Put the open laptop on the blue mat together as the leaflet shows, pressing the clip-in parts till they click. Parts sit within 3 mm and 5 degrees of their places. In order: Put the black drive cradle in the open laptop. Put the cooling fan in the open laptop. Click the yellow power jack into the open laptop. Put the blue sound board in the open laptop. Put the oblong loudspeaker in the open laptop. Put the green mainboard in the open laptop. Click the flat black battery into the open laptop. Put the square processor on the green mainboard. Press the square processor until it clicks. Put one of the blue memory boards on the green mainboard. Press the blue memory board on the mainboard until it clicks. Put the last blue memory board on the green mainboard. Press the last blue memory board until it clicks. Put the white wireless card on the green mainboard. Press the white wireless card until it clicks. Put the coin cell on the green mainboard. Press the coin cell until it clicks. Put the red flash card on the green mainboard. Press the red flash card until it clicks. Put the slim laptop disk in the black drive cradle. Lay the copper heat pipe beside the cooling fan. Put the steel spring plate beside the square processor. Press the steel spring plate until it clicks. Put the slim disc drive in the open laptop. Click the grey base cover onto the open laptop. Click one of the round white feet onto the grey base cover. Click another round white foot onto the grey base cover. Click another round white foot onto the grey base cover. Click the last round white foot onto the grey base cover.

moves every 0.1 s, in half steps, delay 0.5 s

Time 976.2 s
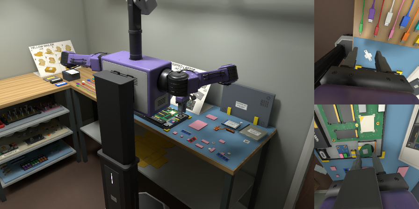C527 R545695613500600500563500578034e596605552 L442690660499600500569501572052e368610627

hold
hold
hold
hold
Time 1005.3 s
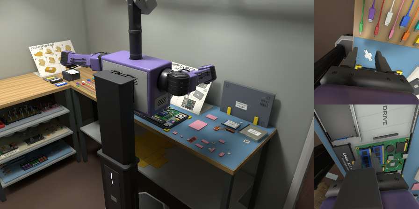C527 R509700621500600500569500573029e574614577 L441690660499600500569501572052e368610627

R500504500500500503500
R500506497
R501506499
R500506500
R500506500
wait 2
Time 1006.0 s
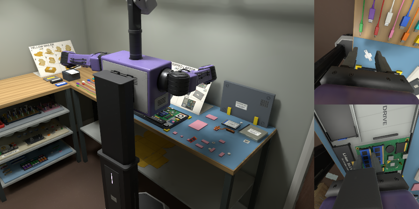C527 R509700621499600500569500573029e575614577 L441690660499600500569500572052e368610627

hold
R500500500500500500510
R500500500500500500508
hold
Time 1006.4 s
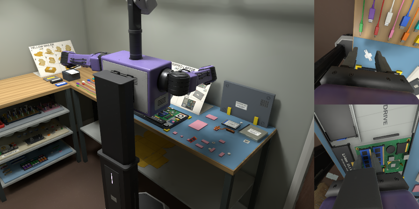C527 R510701621499600500569501573029e575615577 L442690660499600500569501572052e368610627

hold
hold
hold
R500496500
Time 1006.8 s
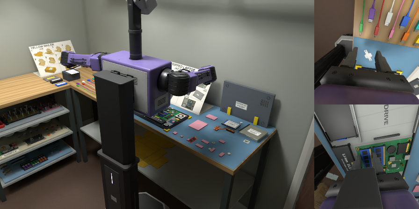C527 R509701620499600500569501573037e575615577 L441690660499600500569500572052e368610627

R500488500
R500486500
R500490500
hold
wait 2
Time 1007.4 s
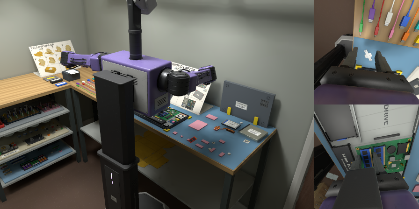C527 R509701621499600500569501573037e575614577 L442690660499600500569501572052e368610627

R500500500500500500463
hold
hold
hold
hold
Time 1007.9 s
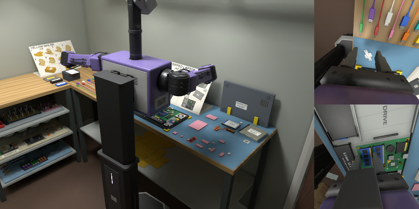C527 R509699621499600500569501573037e575614577 L442690660499600500569501572052e368610627

hold
R506504494
R510508490e509512492
R510514490e510514490
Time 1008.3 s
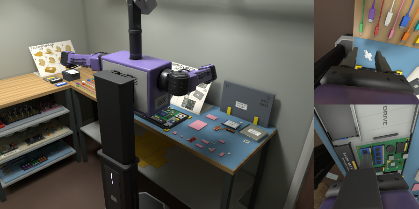C527 R509699621499600500569501573000e575614577 L442690660499600500569501572052e368610627

R506516494
R501518499
R501524499
R501528499
R501530499
hold
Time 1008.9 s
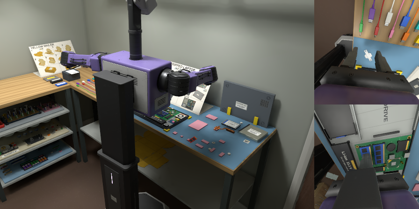C527 R511701619499600500569501573000e576615576 L442690660499600500569501572052e368610627

R501526499
R501514499
R501498499
R501486499
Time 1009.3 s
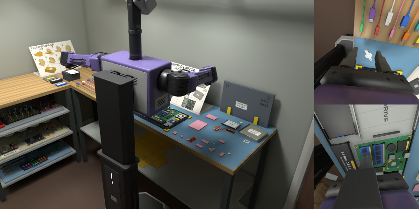C527 R511701620499600501569500573000e576615576 L441689659499600500569500572052e368610627

R500476497e507488496
R500476497
hold
hold
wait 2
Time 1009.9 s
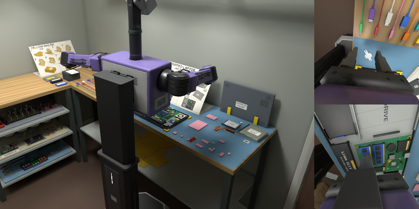C527 R511701620499600500569501573000e576614576 L441690660499600500569501572052e368610627

hold
R519490488500500500535
R543482475
R583484456e564482437
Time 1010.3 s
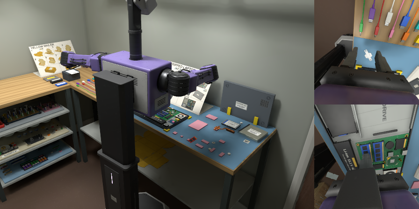C527 R511698619499600500569501573000e577613575 L441689660499600500569500572052e368610627

R613492441e583486408 Le501500501
R633500427e589488385
R640502423e582490370 Le500510497
R638500424e570490362
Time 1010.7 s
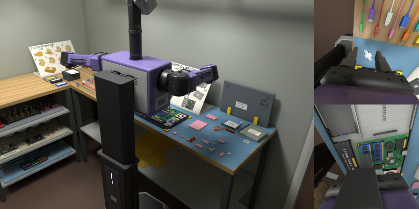C527 R511697619499600500569501573003e577612575 L441690660499600500569501572052e368610627

R638500424e556492354 Le500492503
R637502423e542492351
R640500423e528492348
R641502421e512496352
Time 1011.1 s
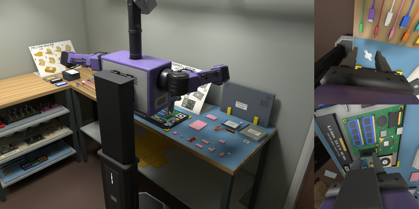C527 R529695610499600501569501573035e591609561 L442690660499600500569501572052e368610627

R641504421e498502360
R641502424500498497500e488500370
R641502424e479500381
R641502424e473504395
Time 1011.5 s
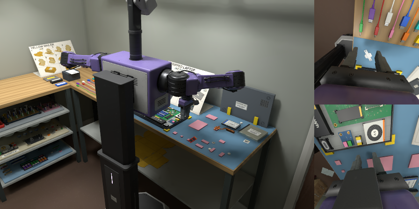C527 R553695596498600501569501573035e602608534 L441690660499600500569500572052e368610627

R642502423
R641500424
R640500423
R637502425
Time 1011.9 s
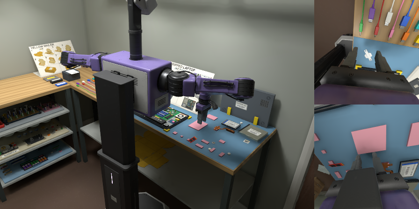C527 R578695582498600501568500573035e603607508 L442689660499600500569500572052e368610627

R631502428497500497500
R610502441
R583500456
R547500474
